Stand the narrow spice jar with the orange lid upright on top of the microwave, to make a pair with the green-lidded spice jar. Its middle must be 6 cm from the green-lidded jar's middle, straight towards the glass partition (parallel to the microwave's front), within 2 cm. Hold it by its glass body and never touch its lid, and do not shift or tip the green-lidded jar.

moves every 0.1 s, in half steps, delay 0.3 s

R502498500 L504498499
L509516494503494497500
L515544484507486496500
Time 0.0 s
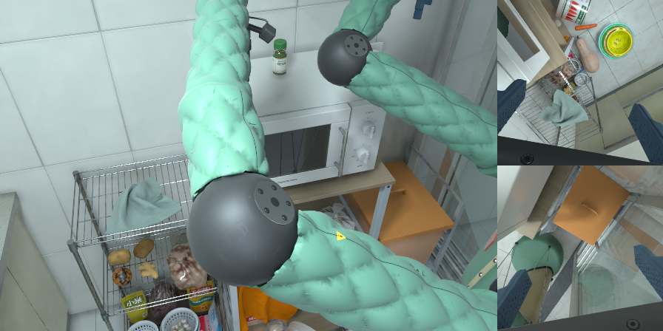C542 R621631553500600500551500586110e553616458 L488629445500600500449500414110e501593320

L521574475513480493500e474540459
L525592467516474490500e473548445
L529600465518472488500e472554439
L529602465518472488500e472558439
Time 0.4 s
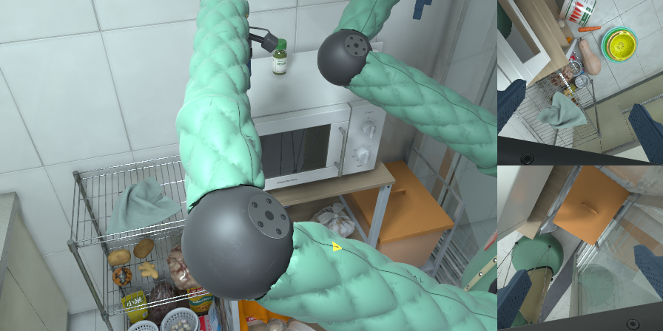C542 R621631554500600500551500586110e552616458 L489635443502600503455504411110e499595317

L528602469518472488500e474558442
R504500501 L529602473518470488500e477560446
L530602477518470488500e481560451
L528604481518470488500e482558457
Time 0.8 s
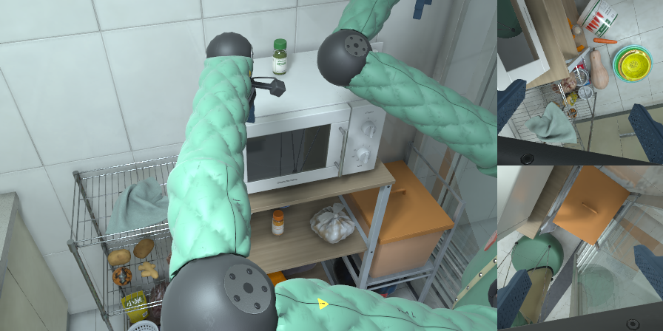C542 R621630553500600500551500586110e552616458 L494657436508598517474518405110e495604302

L530608487518472488500e480560468
L529604493517472486500e480556476
L529606500515472486500e480554484
L528604504515472486500e480554492
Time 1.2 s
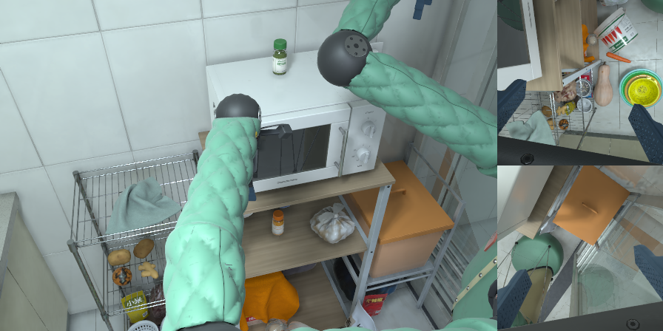C542 R621631553500600500551500586110e552617459 L500679432511594531497531405110e492615290

L529606512517472484500e478556503
L528604516516472482500e476552512
L529604520514474480500e474552522
L529602526514474480500e473554533
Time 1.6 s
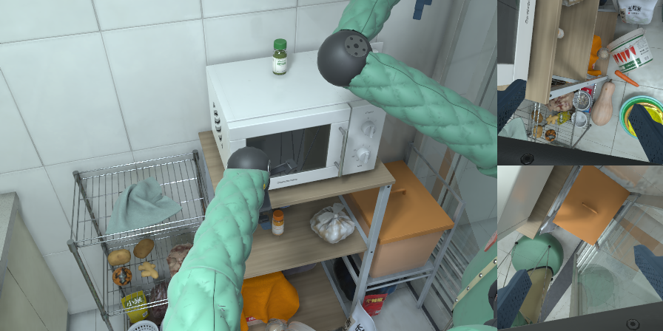C542 R621631553500600500551500586110e552617459 L505702432513589544520541411110e489625285

L528602533514476478500e471558544
L529604536513476476500e469562552
L528600541511478475500e468568557
L530600542511478475500e468580559
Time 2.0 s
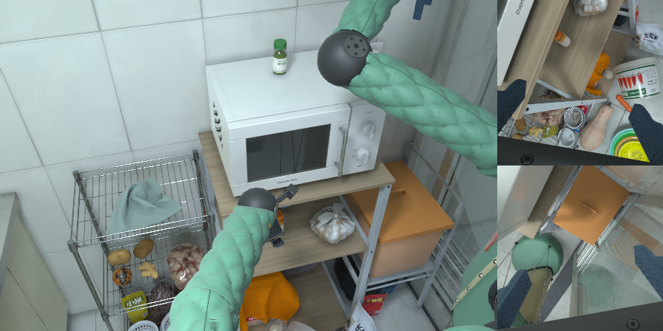C542 R621631553500600500551500586110e553617459 L510724436516582556542545422110e485634287

L528600543511480475500e471592554
L528602541510480473500e475612545
L528602541510480471500e480628539
L528600543510480471500
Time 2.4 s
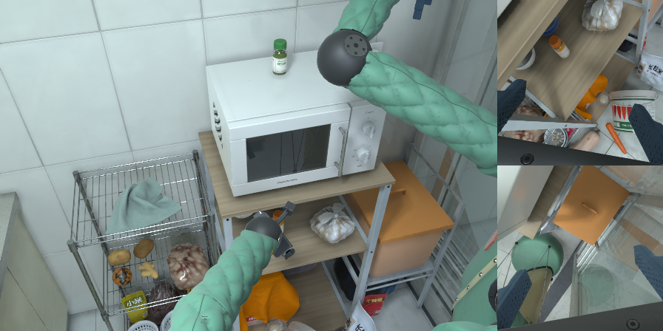C542 R621631553500600500551500586110e552616459 L516745445521574565562541433110e479647298

L527596545510482471500
L524598550510482471500
L520594559510480471500e512646536
L515590566512480473500
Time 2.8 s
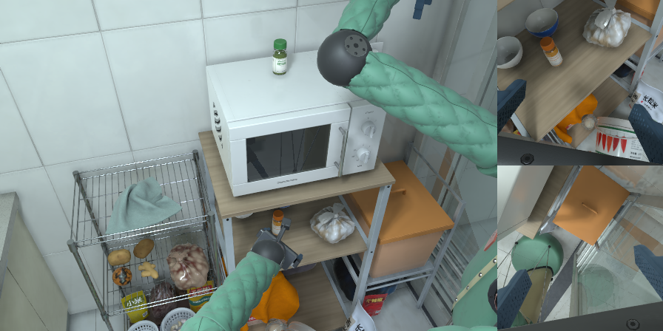C542 R621630553500600500551500586110e552616458 L521766453526564572578531445110e475672304

L509584574514480472500
L502578582515478474500
L494564590517478478500
L489554595518476481500e560646548
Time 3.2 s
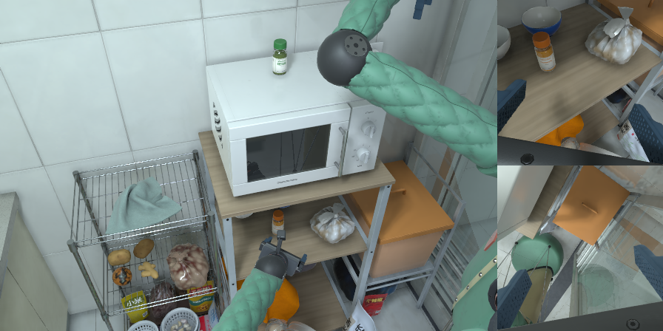C542 R621631553500600500551500586110e552616459 L525786465528553580589516458110e478703309

L483544603519476485500e571646551
L479542605522476487500e583648559
L477534596520476489500e583626559
L480530583517478492500
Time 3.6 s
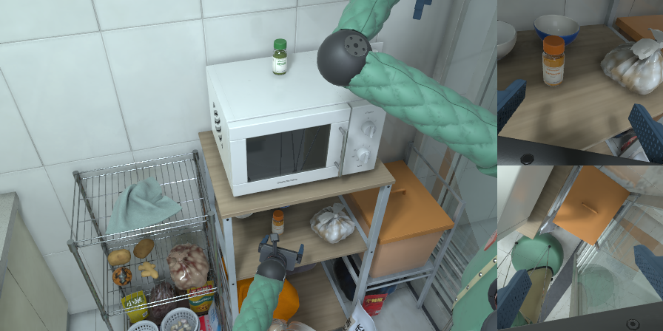C542 R621631553500600500551500586110e552616458 L523799484523539589596505473110e487733316

L484518555511484495500
L492506527
hold
hold
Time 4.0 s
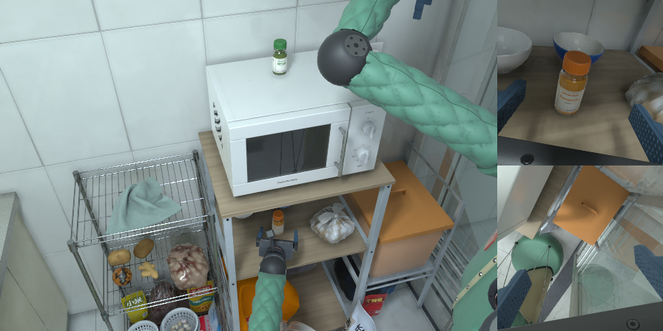C542 R621631554500600500551500586110e552616458 L520807502513526596599500487110e504759327

L500498498
L500506510498500500485
L500524529492498502500
L504536544488498503500
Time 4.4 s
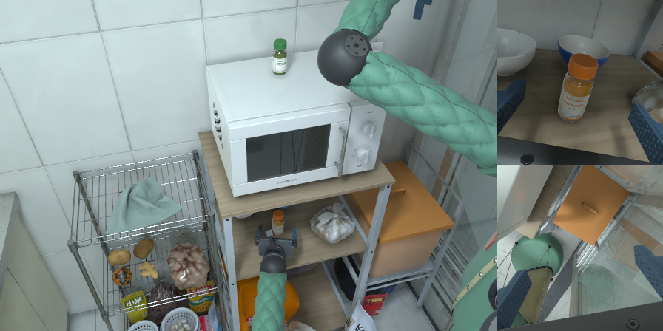C542 R622631553500600500551500586110e552616458 L519807504511525596599500489110e508764329

L507542550488498503500
L503532551490498502483
L504528546
L505518540496498501484
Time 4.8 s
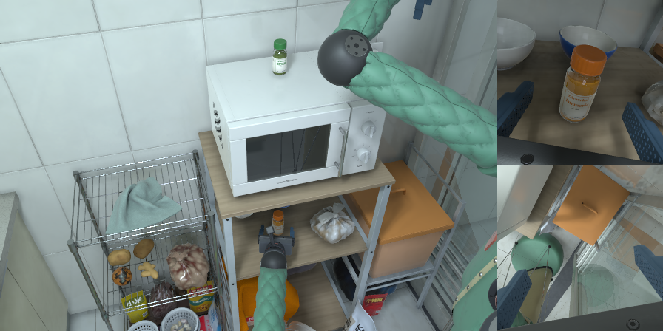C542 R621631554500600500551500586110e552617459 L519813511510530595599500490095e510765335

L506514536
L506508527
hold
hold
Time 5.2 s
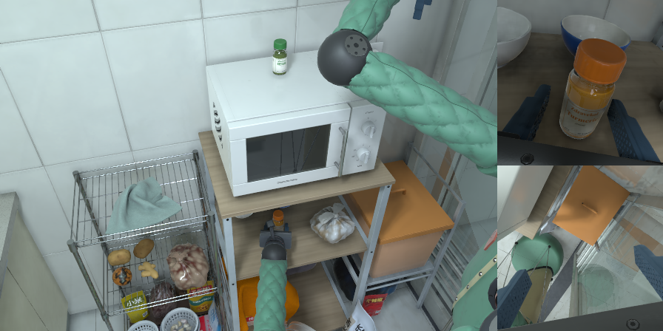C542 R621631554500600500551500586110e552616458 L519819520509534594600500491062e512766346

hold
L504496499500500500460
L504496499500500500460
L502496500500500500460
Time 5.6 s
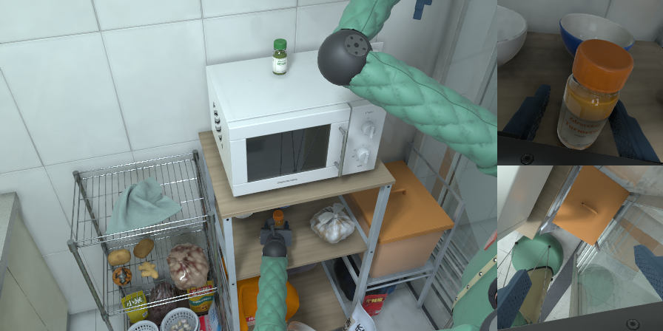C542 R622631554500600500551500586110e552616459 L520820523508534594600501491062e513766350

L502496498500500500460
L503496497502500500490
L503496497502500500490
L503488493500500500490
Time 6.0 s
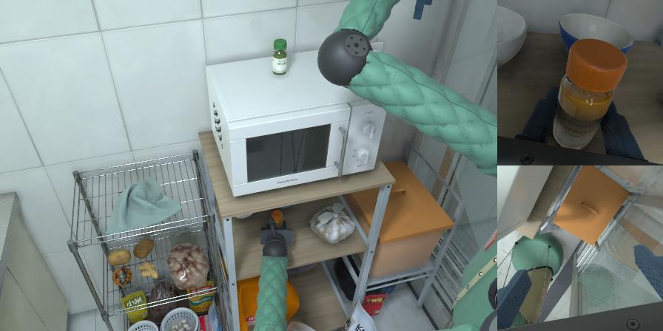C542 R622631554500600500551500586110e552616459 L520820523508534594600501491042e513766351

L503476485
L500462475
L501456469
L502464475e479482482
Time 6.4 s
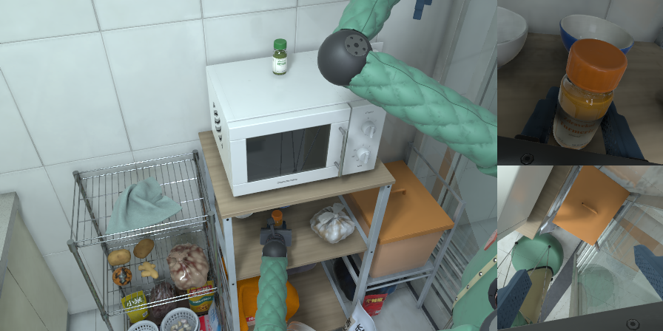C542 R622631554500600500551500586110e552616458 L519819523508534594600501491042e513766350

L503478487e481480498
Le486482509
L502496500
hold
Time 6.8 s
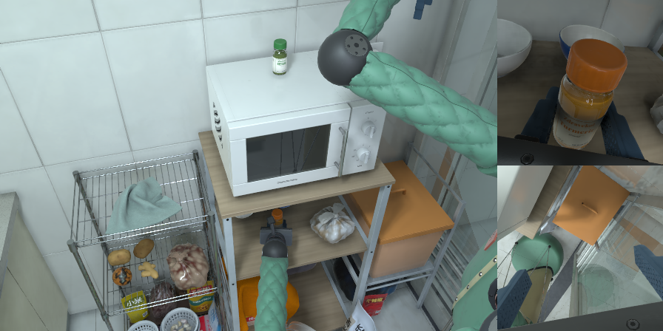C542 R622631554500600500551500586110e553616459 L519812518508534594600501491042e512767343

hold
hold
L505494497
L507492496
L505494497
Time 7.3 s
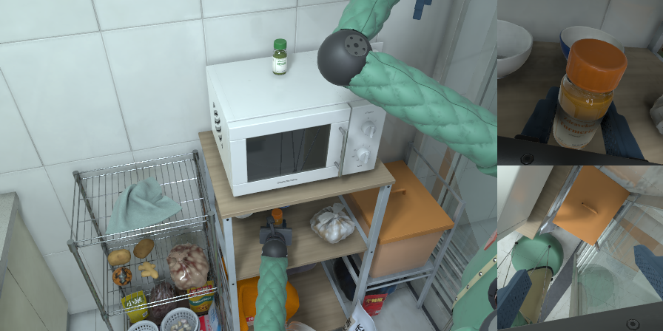C542 R621631554500600500551500586110e552616458 L519812518508534594600501491042e512766343

hold
hold
L510480471
L519464440
L525452412
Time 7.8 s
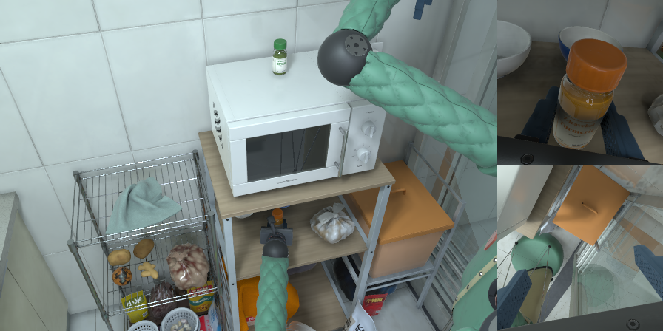C542 R622631554500600500551500586110e552616459 L520812518508534594600501491042e512767343

L529446405
R501496496 L529446401e499500408
L530444399e497494406
L529444403
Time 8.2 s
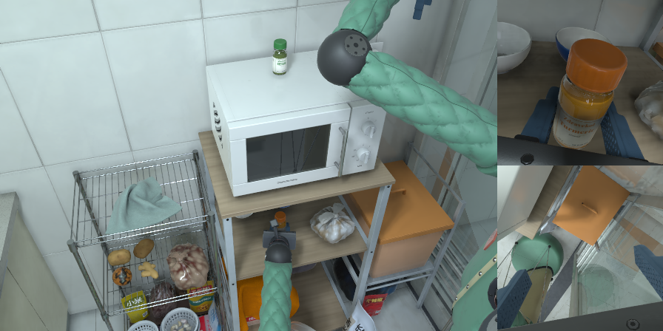C542 R622631554500600500551500586110e552616458 L522806507508534594600501491042e514771331

L529444405
L526434406
R504498499 L523424413
L518414426500502498500e473456436
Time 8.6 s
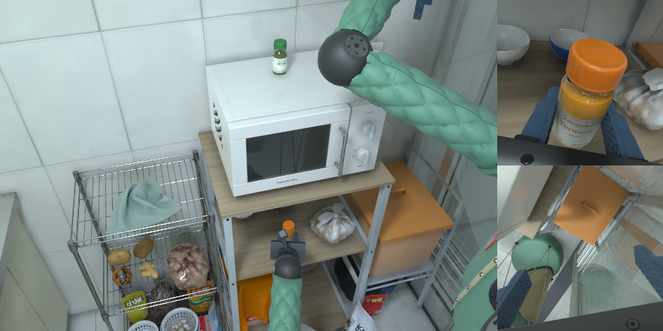C542 R621631553500600500551500586110e552617458 L528796487508534594600501491042e517772310

L514404437500504498500
L508394453
L503390467500504500500e455444482
L494384485500504500500e447438500
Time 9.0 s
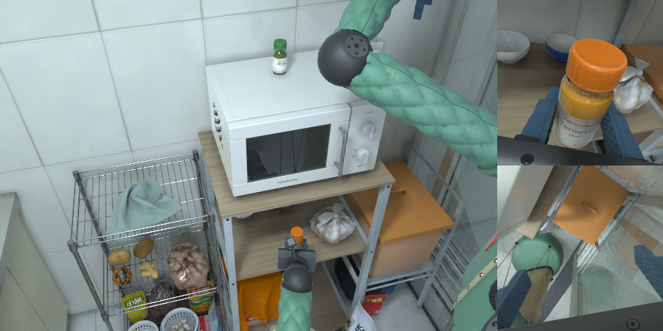C542 R621631553500600500551500586110e552617459 L532781469508534594600500491042e517768292

L489382498500506500500e444436515
L488382509e445438527
L487386515500504500500e444438533
L486384520502504500500e445438539
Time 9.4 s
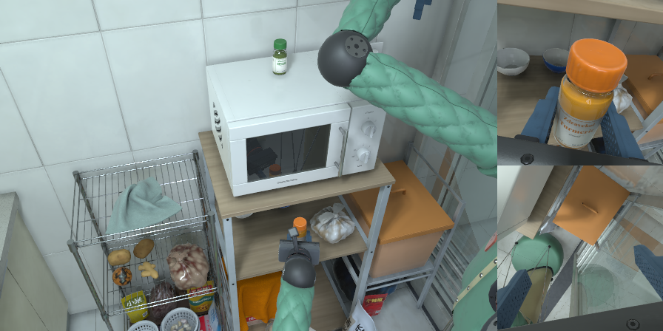C542 R621631553500600500551500586110e552617459 L532759461511534593599500489042e509758287

L486384518502506500500
L486382518
L486382518500504502500
L486386518500504500500e458430540
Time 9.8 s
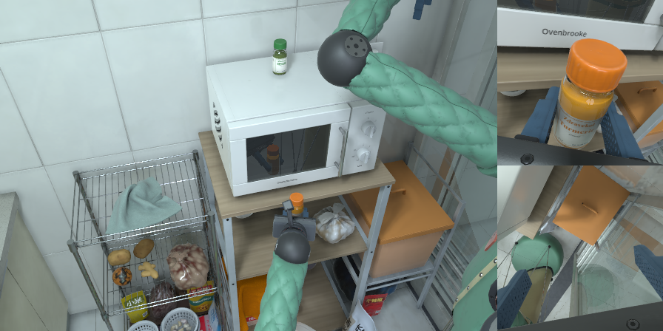C542 R621631553500600500551500586110e552617458 L529736464514534593599500486042e498745293

L484382518500504500500
L486384518500504500500
L486384518500504502500
L486382518500504502500e468430540
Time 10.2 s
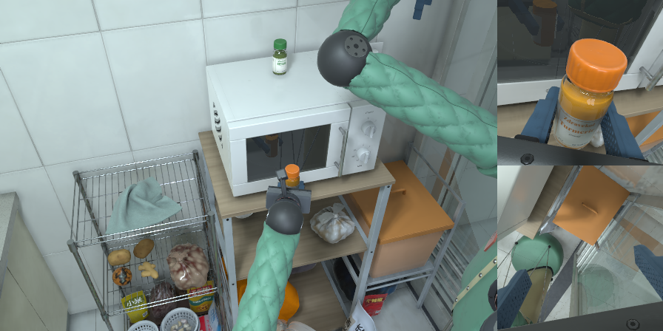C542 R621631553500600500551500586110e552617459 L525712467517534593598500483042e489733300

L486382520500504500500
L489388525500504500500
L493388532500506500500
L503396549
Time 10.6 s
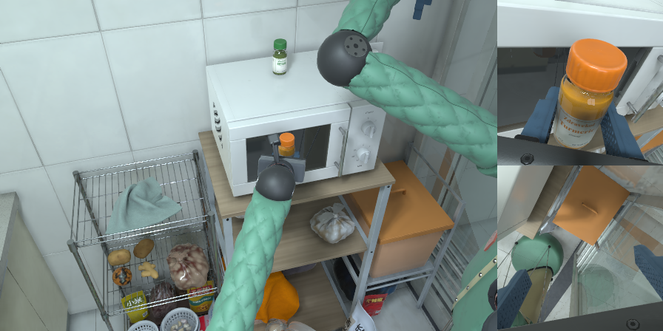C542 R621631553500600500551500586110e552617459 L521689471519534592598500480042e482718308

L513408565502504500500
L526426584e496458606
L534448595500502502500e500462607
L544466603500502502500
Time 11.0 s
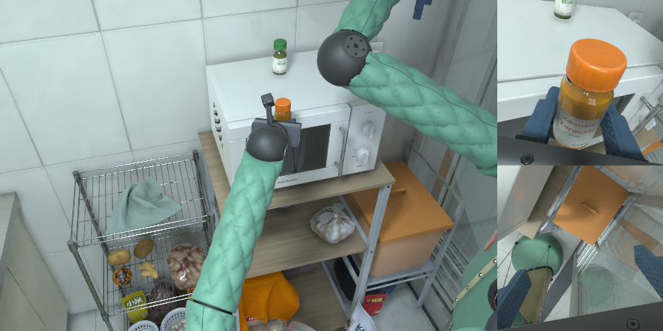C542 R621631553500600500551500586110e552617459 L519667477522534591597500476042e477705321

L547484604
L549492606
L549498606500502500500
L548498604
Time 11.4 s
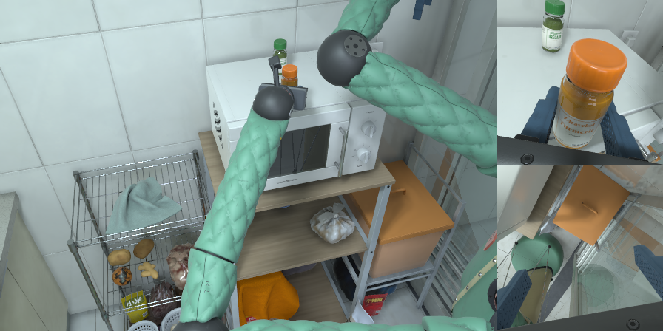C542 R621631553500600500551500586110e552617458 L525655496524534591597500474042e477696342

L548498604
L548498604502494500500
L542496601502486500500
L530494587502476500500
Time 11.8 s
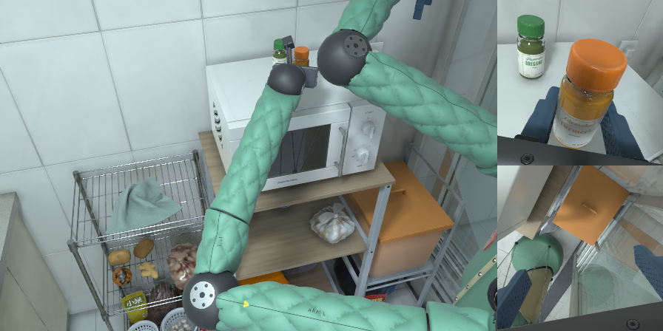C542 R622631554500600500551500586110e552616458 L535654519526535590596500472042e482693365

L520494569502466502500
L507494548502460502500
L501494533500460500500e528488549
L498492525500458500500e530492549
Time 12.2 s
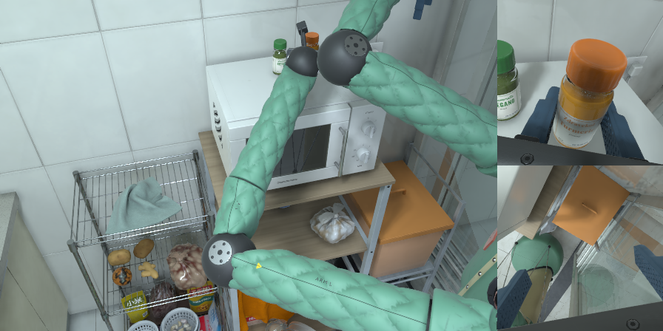C542 R622631554500600500551500586110e553616458 L543654540519534592598500480042e490690385

L494492520500458500500e529494545
L494496520500460500500
L494494518500460500500
L495494513502464502500
